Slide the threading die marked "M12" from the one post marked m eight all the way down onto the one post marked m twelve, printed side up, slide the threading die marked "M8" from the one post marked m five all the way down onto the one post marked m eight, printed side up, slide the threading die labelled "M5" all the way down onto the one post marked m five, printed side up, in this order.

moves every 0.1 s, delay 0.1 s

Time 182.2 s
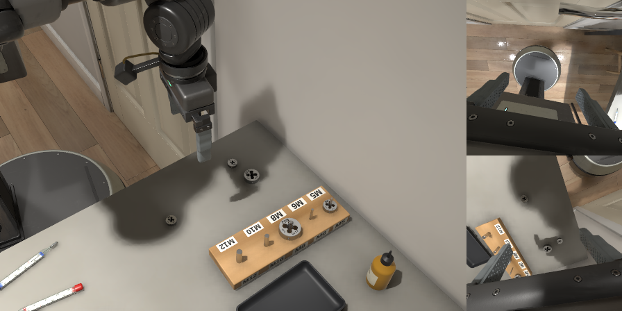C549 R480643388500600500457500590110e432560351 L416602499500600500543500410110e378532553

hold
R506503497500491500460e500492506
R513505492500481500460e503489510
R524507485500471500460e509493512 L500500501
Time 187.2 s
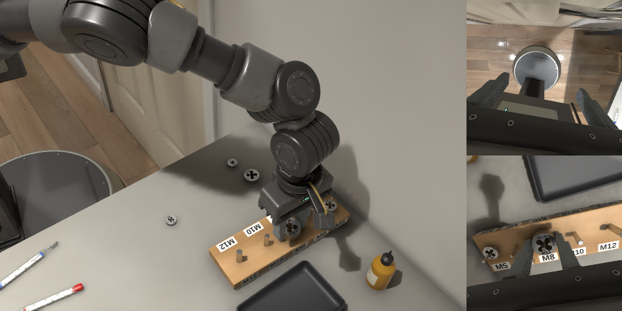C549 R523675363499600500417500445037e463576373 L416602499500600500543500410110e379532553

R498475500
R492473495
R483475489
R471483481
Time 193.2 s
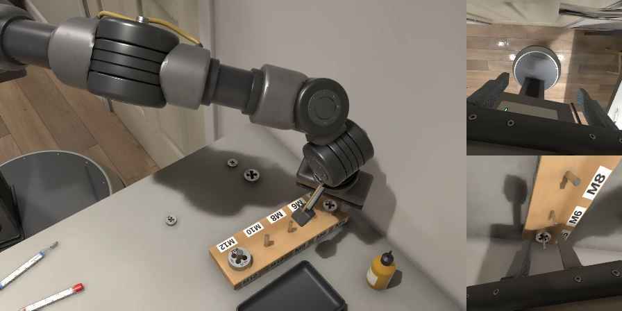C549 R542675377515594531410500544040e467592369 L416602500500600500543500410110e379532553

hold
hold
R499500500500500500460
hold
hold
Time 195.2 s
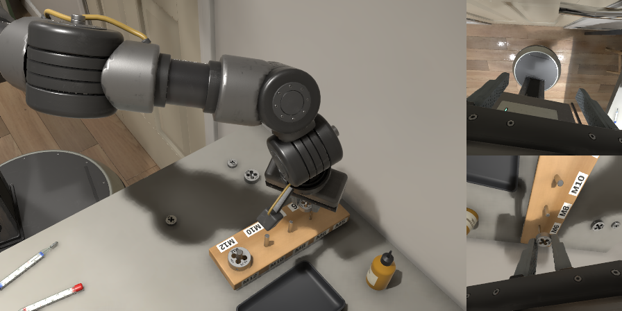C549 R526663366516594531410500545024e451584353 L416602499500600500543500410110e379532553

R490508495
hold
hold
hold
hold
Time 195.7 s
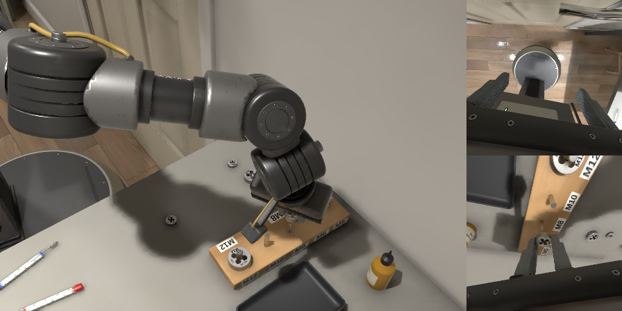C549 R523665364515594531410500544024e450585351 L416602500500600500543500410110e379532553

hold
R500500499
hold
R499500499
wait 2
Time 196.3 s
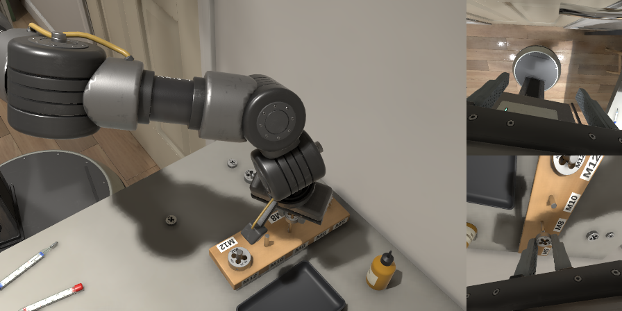C549 R523665364515594531410500544024e450585351 L416602500500600500543500410110e379532553

hold
R500503500
R500507501
R500509501
R500507501
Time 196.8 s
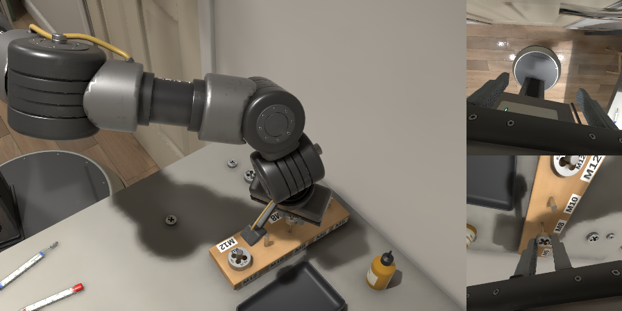C549 R523667364515594531410500544024e450587351 L416602500500600500543500410110e379532553

R500506500
R500507500
R500509500
R500512500
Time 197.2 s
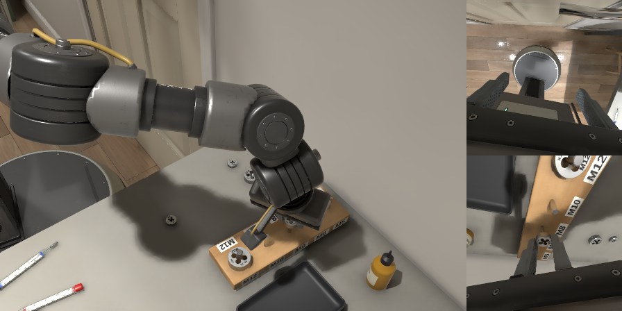C549 R523669364515594531410500544024e450588350 L416602500500600500543500410110e379532553

R500513500
R499512500
R500509500
R500506500
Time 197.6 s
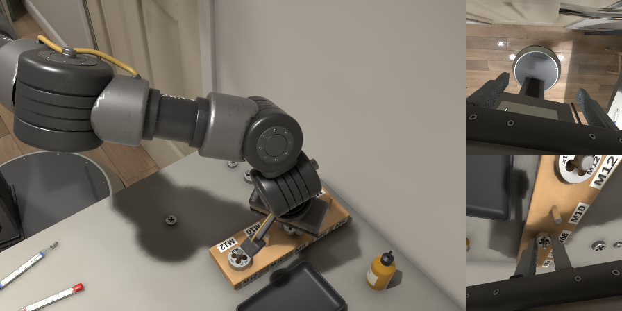C549 R523675364515594531410500544024e451590350 L416602500500600500543500410110e379532553

R500503500
hold
hold
R500500500500500500515
hold
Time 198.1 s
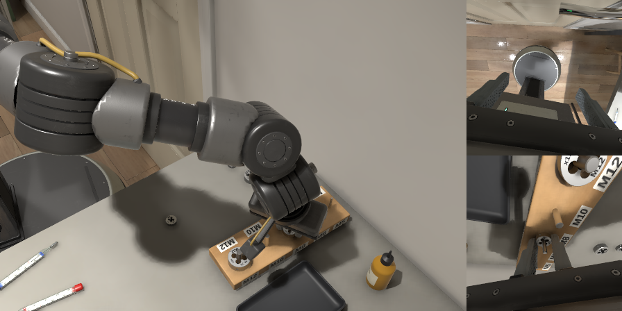C549 R523676364515594531410500544024e451591350 L416602500500600500543500410110e379532553

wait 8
R500500501
hold
hold
hold
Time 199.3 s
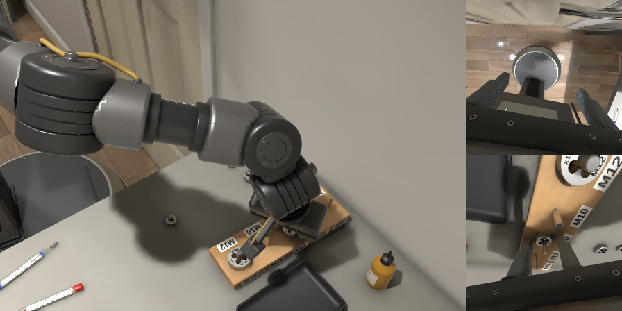C549 R523676364515594531410500544039e451591350 L416602500500600500543500410110e379532553

R500491500500500500497
R499482502
R495471508
R490467518500499500500
R482475533500492500500
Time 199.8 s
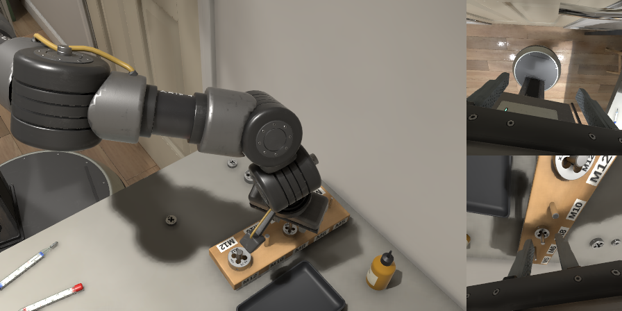C549 R522668366515594531410500544036e448586349 L416602500500600500543500410110e379532553

R475490545500484500500e491496494
R470499550500476501500e497497499
R469501552500469501500
R468500552500464501500
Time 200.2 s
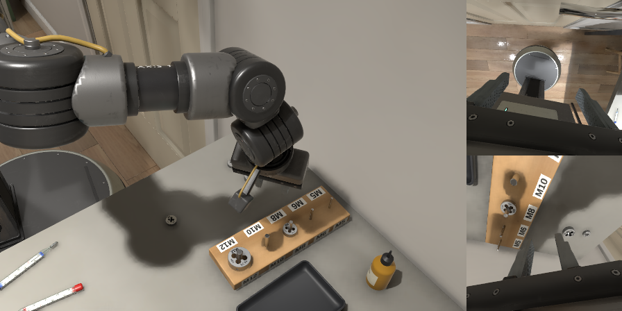C549 R512664383508594533402500522036e446584348 L416602499500600500543500410110e379532553

R468501552501461500500
R470509547501461500500
R475519538501463501500
R483524524501468501500
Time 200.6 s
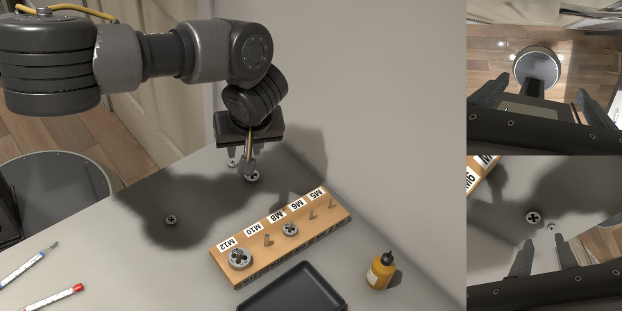C549 R500666402491594532404500471036e452578357 L416602500500600500543500410110e378532553

R492522511501475501500
R497513503501486500500
R499505500500494500500
hold
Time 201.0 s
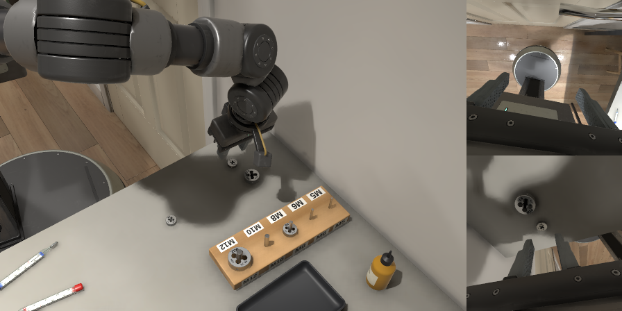C549 R497673407481594529417500445036e457578363 L417602500500600500543500410110e379532553

hold
hold
R500505501
R500510501
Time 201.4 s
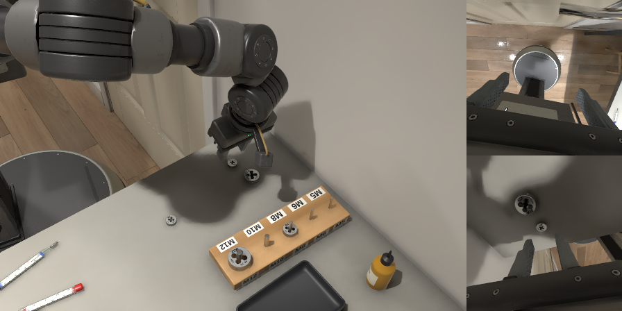C549 R497673406481594528417499444036e457578363 L416602500500600500543500410110e379532553

R500516501
R501517501
R501515501
R500510500
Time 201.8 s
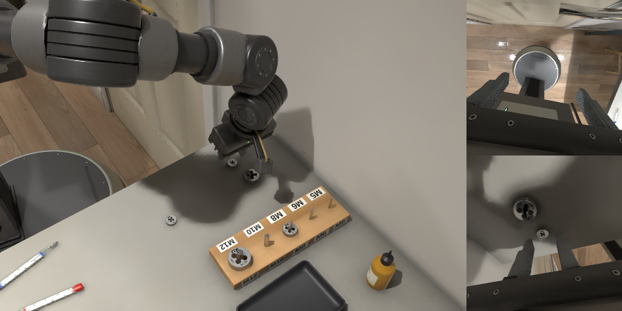C549 R497679407480594528417499444036e459580364 L416602500500600500543500410110e378532553

R500506500
hold
R500500500
R499499500500500500465
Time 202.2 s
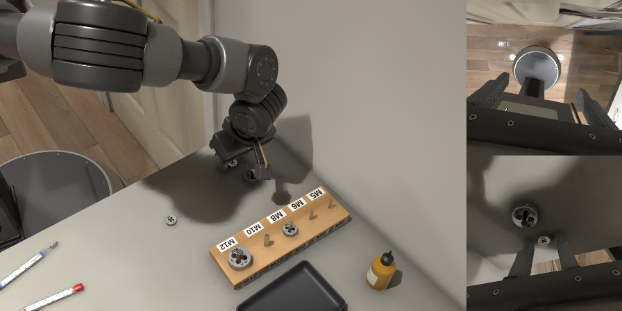C549 R497682407481594528417500444036e460582364 L416602500500600500543500410110e379532553

hold
hold
R500500500
hold
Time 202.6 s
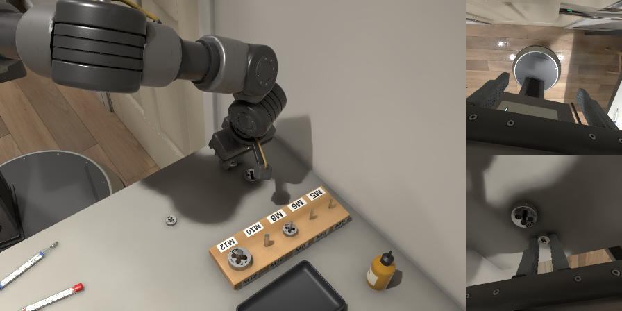C549 R497681407480594528417500444019e460582364 L416602500500600500543500410110e379532553

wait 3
R500493500
R500484500
R501470500
R502461499
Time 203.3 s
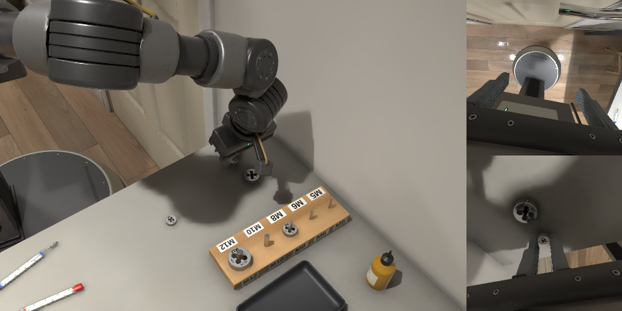C549 R497678407481594528417500444019e459580363 L416602499500600500543500410110e379532553

R512460492500501500500
R523466484500503500500
R535480476500511500500
R542492472500519500500
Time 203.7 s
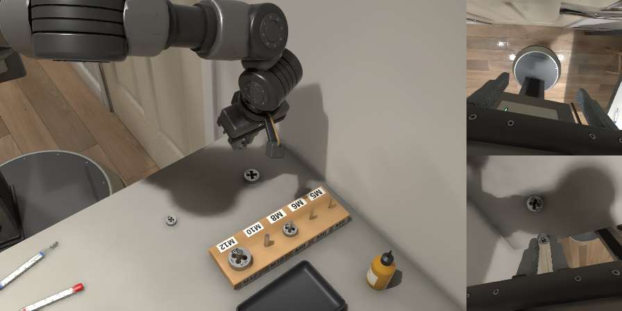C549 R505662401483594530414500450019e457573366 L416602500500600500543500410110e379532553

R545500469500527500500
R546501469500531500500
R547501469499535500500
R547500469499537500500
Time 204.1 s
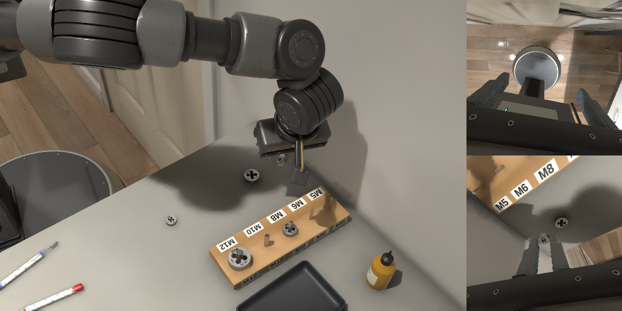C549 R521662391493594534402499482019e460577368 L416602499500600500543500410110e378532553

R545501470499536499500
R540502473500534499500
R531504479500530499500
R521506486500524499500
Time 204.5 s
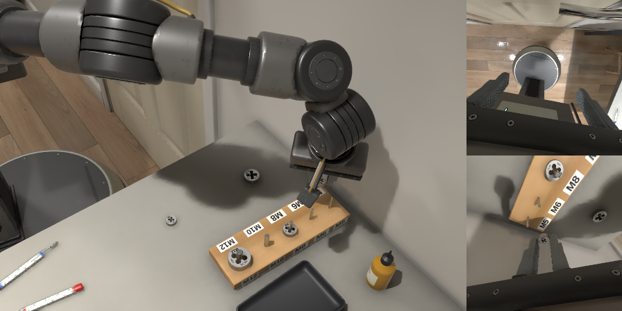C549 R538663380509594533404499529019e465585371 L416602500500600500543500410110e378532553

R511505493499514499500
hold
hold
hold
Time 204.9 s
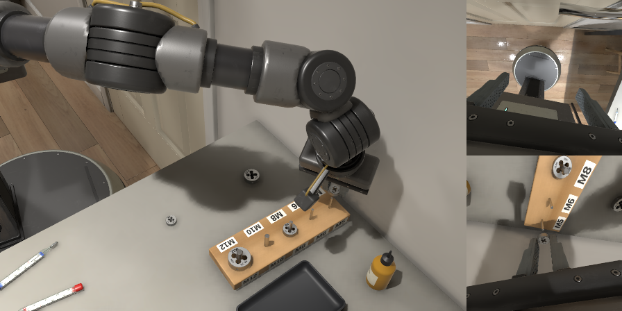C549 R542664377515594530410500544019e466588371 L416602500500600500543500410110e379532553

R499504500
R499509500
R499510500
R500508500
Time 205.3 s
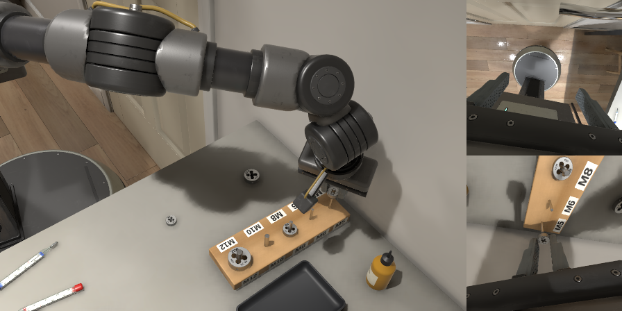C549 R542666377515594530410500544019e466589370 L416602500500600500543500410110e379532553

R500505500
R500504500
R500504500
R500505501
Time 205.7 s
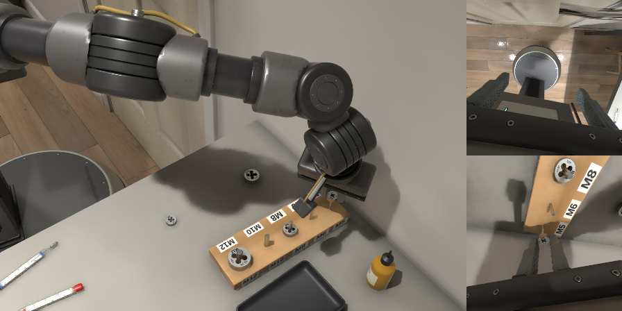C549 R542669377515594530410500544019e467590370 L416602500500600500543500410110e379532553

hold
hold
hold
R499504500
R499509500
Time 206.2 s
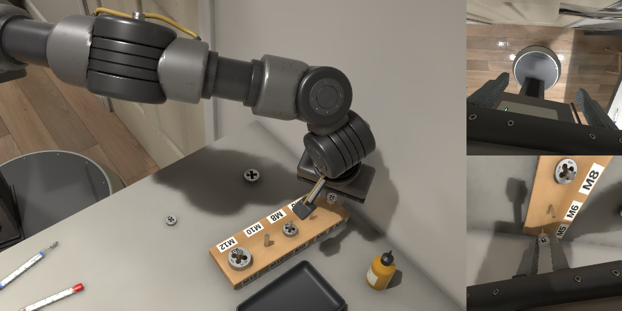C549 R542670377515594530410500544019e467591370 L416602499500600500543500410110e379532553

R500513500
R500514500
R500511500
R499507500
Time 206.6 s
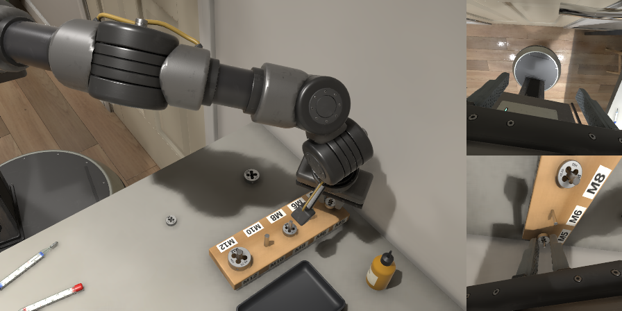C549 R542674377515594530410500544019e467593369 L416602500500600500543500410110e378532553

R500503500
R500501500
hold
hold
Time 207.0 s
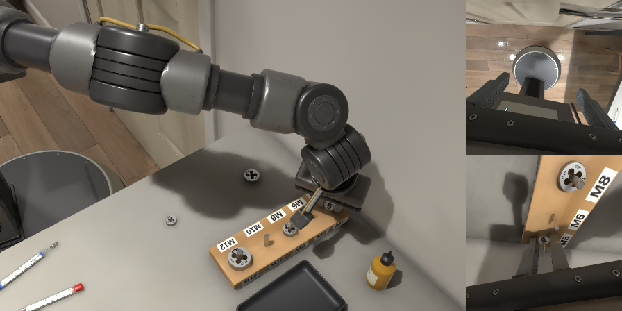C549 R542676377515594530410500544019e467594369 L416602500500600500543500410110e379532553

R500500500500500500514
hold
hold
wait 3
R500496500
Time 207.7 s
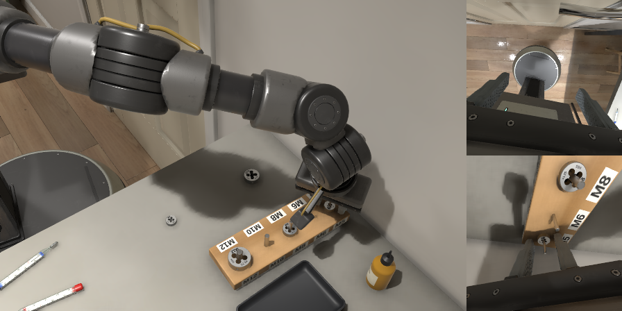C549 R542676377515594530410500544033e467594369 L416602500500600500543500410110e379532553

R500489500
R499476500
R498463499
R497455494
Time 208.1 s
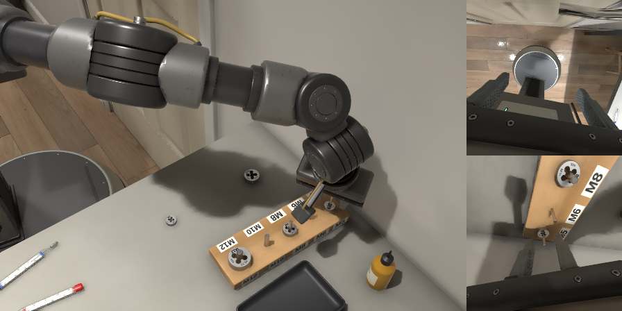C549 R542670377515594530410500544033e467592369 L416602499500600500543500410110e379532553

R494454488
R492462486
R493473487
R495485491
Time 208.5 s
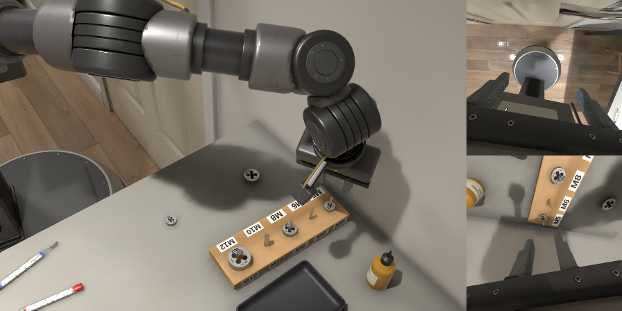C549 R540654372516594530410501545033e464583370 L416602500500600500543500410110e379532553

R498493496
hold
hold
hold
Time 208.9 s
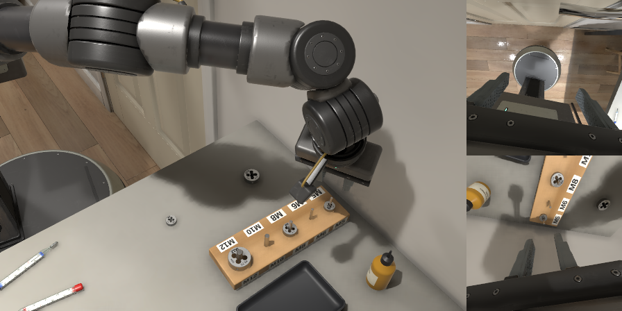C549 R539651371515594530410500544033e463581370 L416602500500600500543500410110e379532553

hold
R500500500
hold
hold
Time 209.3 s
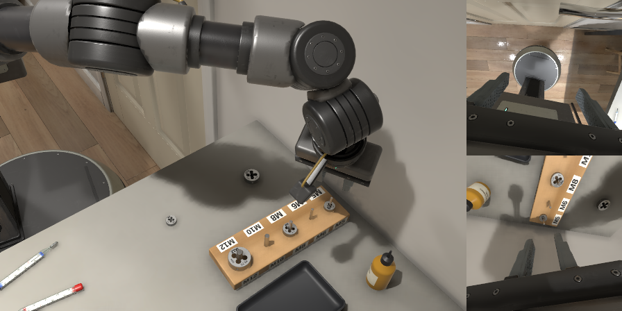C549 R539651371515594530410500544033e463581370 L416602500500600500543500410110e379532553

hold
hold
hold
hold
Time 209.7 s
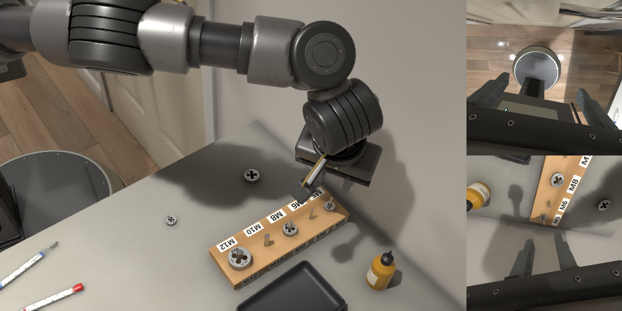C549 R539651371515594530410500544033e463581370 L416602500500600500543500410110e379532553

done
